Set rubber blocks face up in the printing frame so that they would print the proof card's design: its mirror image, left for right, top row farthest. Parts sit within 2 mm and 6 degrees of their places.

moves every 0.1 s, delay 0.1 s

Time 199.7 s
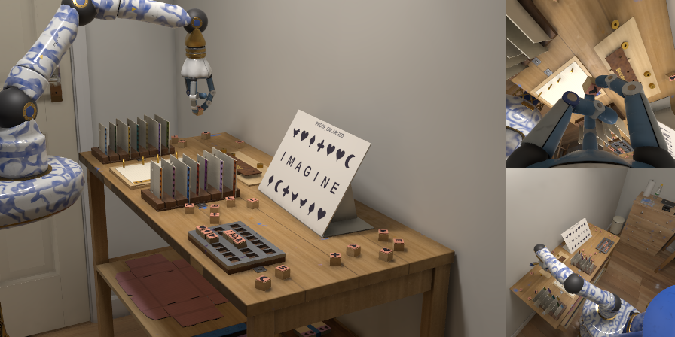C517 R463624792501600501576500435028t500529603i516508646m482508646e384549771

hold
R500499500499500500500
hold
hold
R500500500
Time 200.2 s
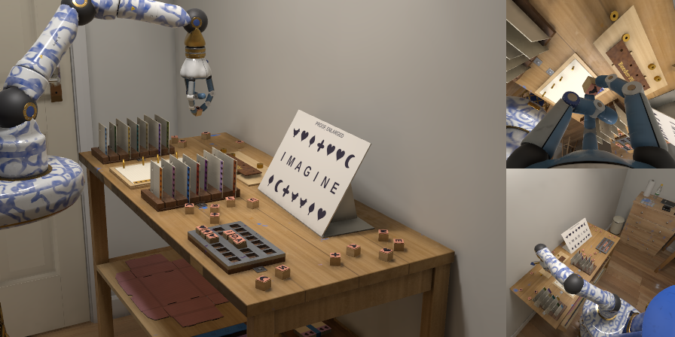C517 R463623791500600500573500431028t500529603i516508646m482508646e384549771

B500497500
B500491500
B500484500
B500478500
B500472500
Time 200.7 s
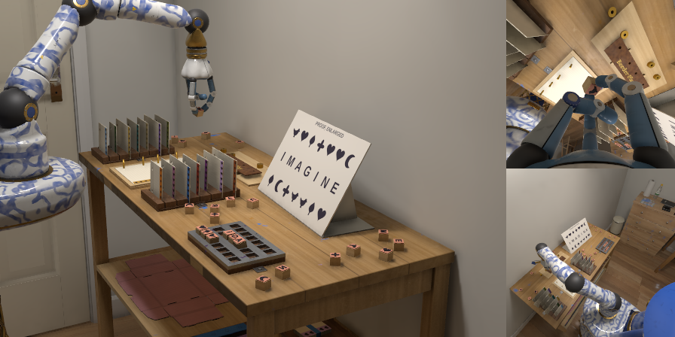C517 R464624788500600499573500431028t500529603i516508646m482508646e385549768

B500465500
B500459500
B500454500
B500449500
B500445500
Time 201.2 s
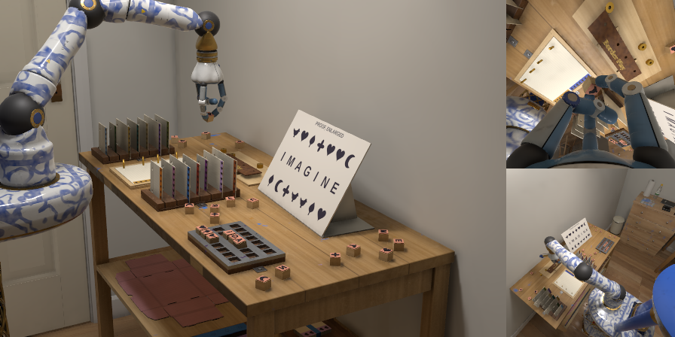C517 R473624771500600499573500431028t500529603i516508646m482508646e394549752

B500441500
B500438500
B500436500
B500434500
B500433500
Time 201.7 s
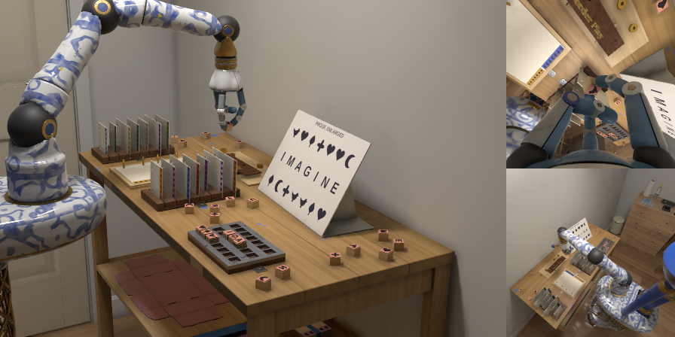C517 R487624743500600500573500431028t500529603i516508646m482508646e408549724

B500433500
B500433500
R500500500 B500434500
B500436500
B499438499
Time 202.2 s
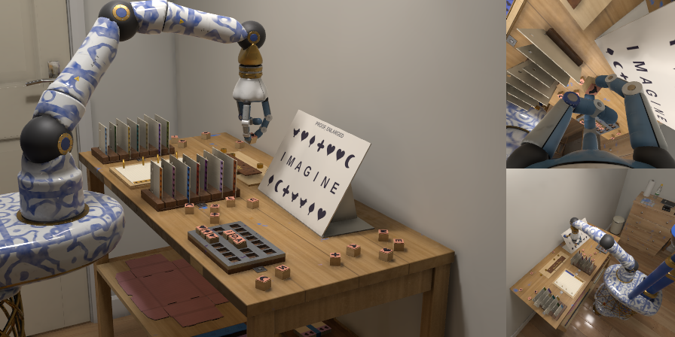C517 R503624712500600500573500431028t500529603i516508646m482508646e425549693

B499442499
B500445500
B501449500
B500454500
B500460500
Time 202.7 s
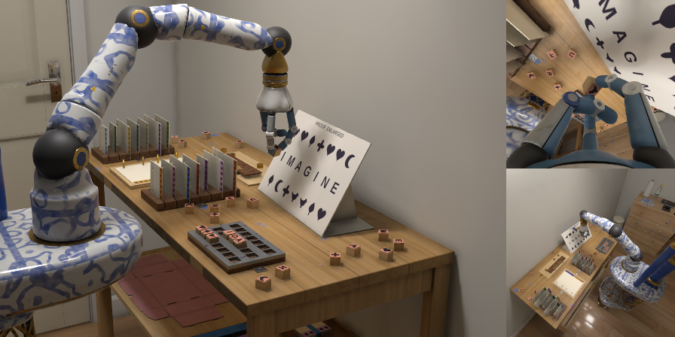C517 R517624686500600500573500431028t500529603i516508646m482508646e438549667

B500465500
B500471500
B500478500
B500484500
B500491500
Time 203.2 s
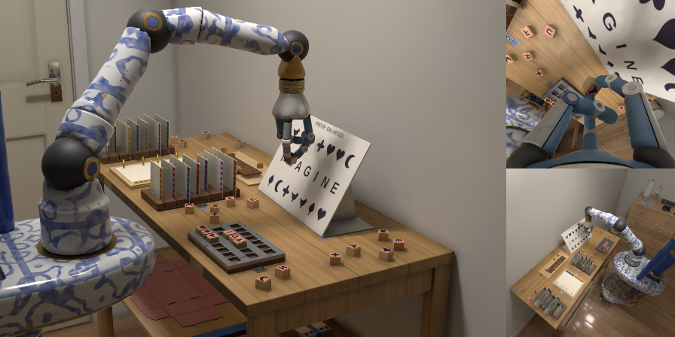C517 R525624670500600500573500431028t500529603i516508646m482508646e446549652

hold
hold
hold
hold
R499500497500503500500
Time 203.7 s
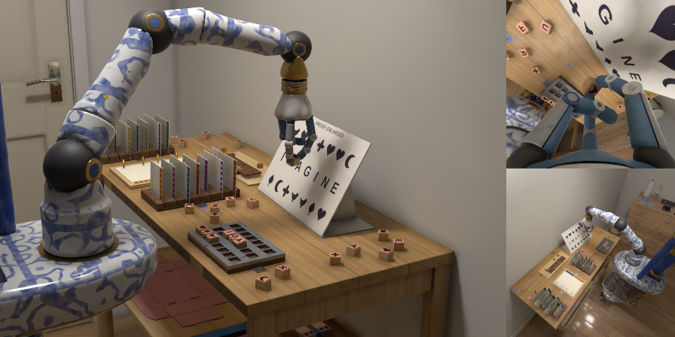C517 R526624669500600500573500431028t500529603i516508646m482508646e447549650

R498500492499508501500
R495499480498520503500
R492499468496533504500
R489500458493543505500
R488501452491549506500
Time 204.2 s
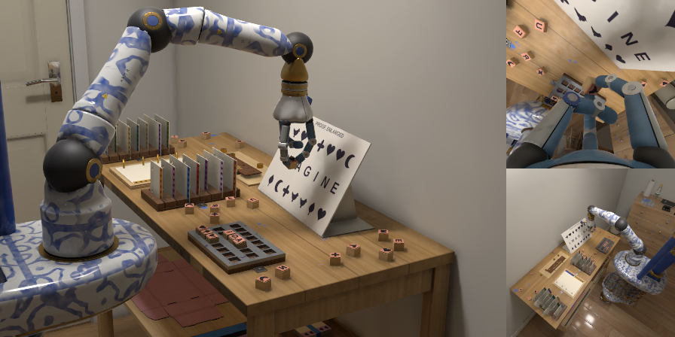C517 R524624661496600498551500414028t500529603i516508646m482508646e446548649

R487503449490552505500e502505505
R487507448488553504500
R487518450486552503500
R488530450484551503500
R488540452484548502500
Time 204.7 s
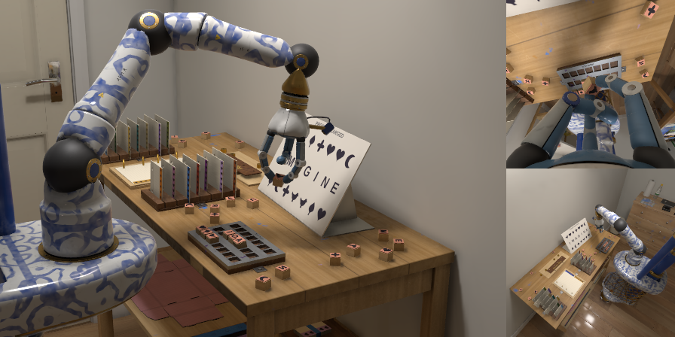C517 R516627635482598490464484408028t500529603i516508646m482508646e448551651

R489544456484543501500
R492542468487531500500
R495536481492519500500
R497524491496509499500
R499512496
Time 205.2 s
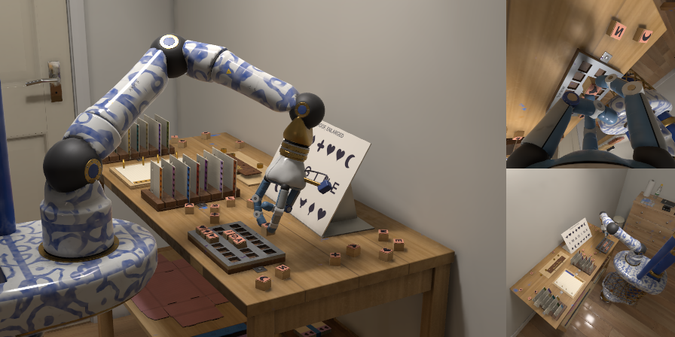C517 R511648616471594484417467455028t500529603i516508646m482508646e457564657

R500505500
hold
hold
hold
R501500501499499501500
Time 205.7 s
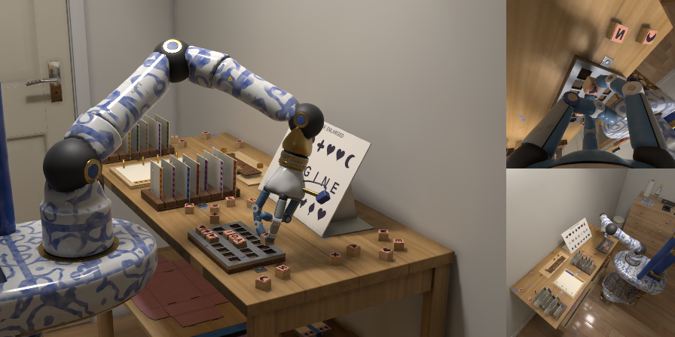C517 R511652615471594484416467458028t500529603i516508646m482508646e458566658

R502500502499498501500
R503501502e501506503
R502502501
R502505501
R501507500
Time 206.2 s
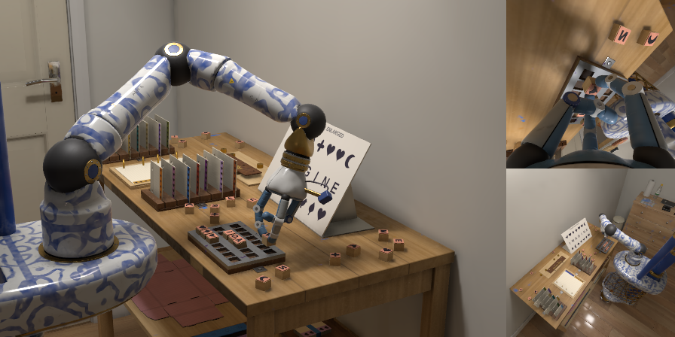C517 R512652616470594482417466456028t500529603i516508646m482508646e458568658

hold
R500502500
hold
hold
hold
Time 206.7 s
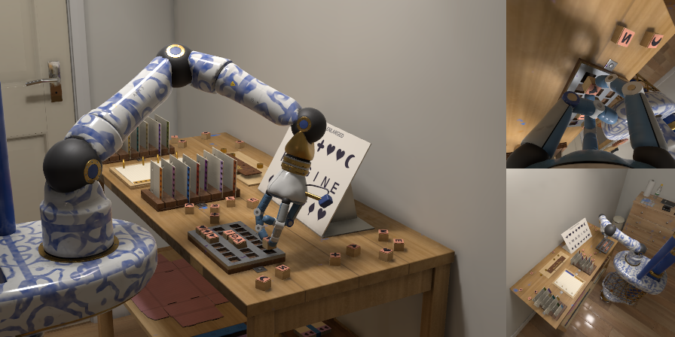C517 R512654616470594482417466456028t500529603i516508646m482508646e459569659

R499502500501500499500
R499503500
R499504500501499499500
R500504500
R500504500
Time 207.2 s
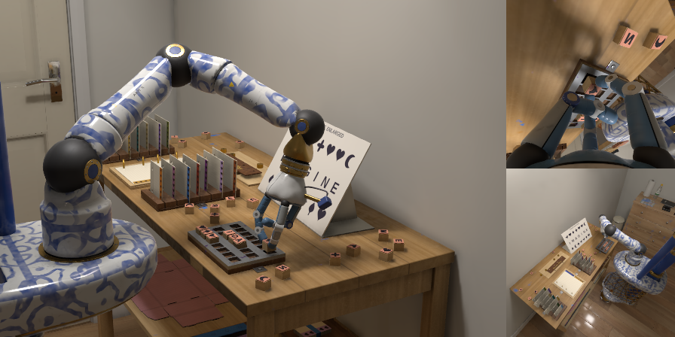C517 R512656616472594483417467455028t500529603i516508646m482508646e459569659

R500503499
R500502499
R500502500
hold
hold
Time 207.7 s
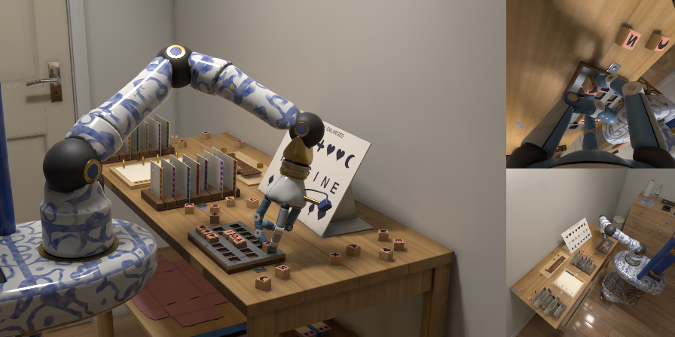C517 R512657616472594483417467455028t500529603i516508646m482508646e459569659

hold
R500502500
R500504500
R500504500
hold
